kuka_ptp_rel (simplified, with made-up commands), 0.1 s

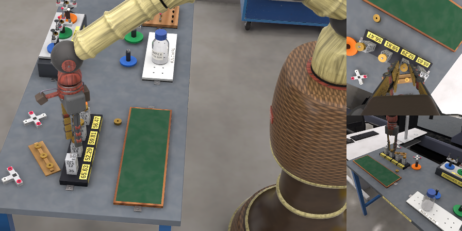R joints -15 55 18 50 0 57 167, 789 200 90, 0 -1 -100, -47 88 0, 30. Torso joints 212. Camera 529 1379 1231, -1 -75 -66, -100 -3 4

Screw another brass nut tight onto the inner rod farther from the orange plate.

; hold
